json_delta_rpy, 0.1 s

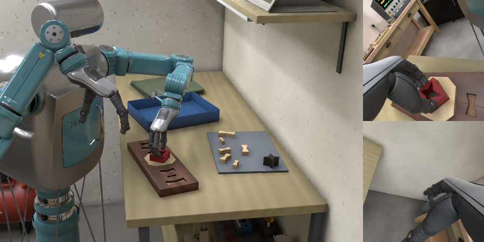R 462 -329 1154, 0 0 -100, 100 0 0, 96, tips 15 -12 123, 21 106 124, 4 106 125. L 400 80 893, 0 0 -100, -2 100 0, 39, tips 15 -20 125, 21 -74 126, 4 -74 126. Base. Camera 1051 -1197 1588, -38 84 -38, 91 41 1

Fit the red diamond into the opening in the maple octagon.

{"left": {"position": {"x": -0.2, "y": 0.0, "z": -3.6}, "grip": 0.37, "thumb": {"thumb_x": 0.1, "thumb_y": 0.4, "thumb_z": -1.0}, "middle": {"middle_x": 0.0, "middle_y": 0.9, "middle_z": -1.0}}}
